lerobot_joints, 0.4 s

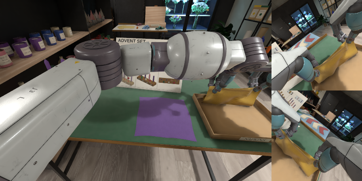R joints 111 80 -69 97 82 -56 8, 771 -539 111, 7 0 -100, 98 18 6, 0, tips 22 52 151, 31 68 153, 6 66 153. L joints 127 -6 -89 79 53 -81 77, 767 -353 96, 5 0 -100, -98 17 -5, 0, tips 21 -52 151, 29 -70 154, 7 -67 152. Torso joints 285. Base. Head 4 37. Camera 263 6 449, 80 6 -60, 7 -100 0
{"right_j1.pos": 111.4, "right_j2.pos": 79.5, "right_j3.pos": -69.3, "right_j4.pos": 97.4, "right_j5.pos": 82.1, "right_j6.pos": -56.4, "right_j7.pos": 8.2, "right_grip.pos": 0, "right_thumb_x.pos": 22.3, "right_thumb_y.pos": 51.7, "right_thumb_z.pos": 151.3, "right_index_x.pos": 30.7, "right_index_y.pos": 68.1, "right_index_z.pos": 153.4, "right_middle_x.pos": 6.1, "right_middle_y.pos": 66.3, "right_middle_z.pos": 153.2, "left_j1.pos": 127.4, "left_j2.pos": -6.1, "left_j3.pos": -89.4, "left_j4.pos": 78.6, "left_j5.pos": 52.7, "left_j6.pos": -81.2, "left_j7.pos": 77.5, "left_grip.pos": 0, "left_thumb_x.pos": 21.4, "left_thumb_y.pos": -51.6, "left_thumb_z.pos": 151.3, "left_index_x.pos": 29.3, "left_index_y.pos": -69.9, "left_index_z.pos": 153.9, "left_middle_x.pos": 6.6, "left_middle_y.pos": -67.0, "left_middle_z.pos": 152.5, "t1.pos": 285.3, "forward.pos": 0.0, "left.pos": 0.0, "turn_left.pos": 0.0, "pan.pos": 4.0, "tilt.pos": 37.0}

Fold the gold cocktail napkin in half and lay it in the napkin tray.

{"right_j1.pos": 108.3, "right_j2.pos": 84.1, "right_j3.pos": -70.2, "right_j4.pos": 102.7, "right_j5.pos": 79.5, "right_j6.pos": -48.1, "right_j7.pos": 10.9, "right_grip.pos": 0, "right_thumb_x.pos": 24.6, "right_thumb_y.pos": 71.4, "right_thumb_z.pos": 143.1, "right_index_x.pos": 29.5, "right_index_y.pos": 54.5, "right_index_z.pos": 147.5, "right_middle_x.pos": 6.5, "right_middle_y.pos": 60.3, "right_middle_z.pos": 150.2, "left_j1.pos": 127.9, "left_j2.pos": -5.6, "left_j3.pos": -92.4, "left_j4.pos": 83.3, "left_j5.pos": 48.7, "left_j6.pos": -81.6, "left_j7.pos": 82.8, "left_grip.pos": 0, "left_thumb_x.pos": 23.8, "left_thumb_y.pos": -70.4, "left_thumb_z.pos": 143.6, "left_index_x.pos": 28.9, "left_index_y.pos": -55.2, "left_index_z.pos": 147.9, "left_middle_x.pos": 6.3, "left_middle_y.pos": -63.0, "left_middle_z.pos": 150.5, "t1.pos": 283.9, "forward.pos": 0.0, "left.pos": 0.2, "turn_left.pos": 0.0, "pan.pos": 4.0, "tilt.pos": 37.0}
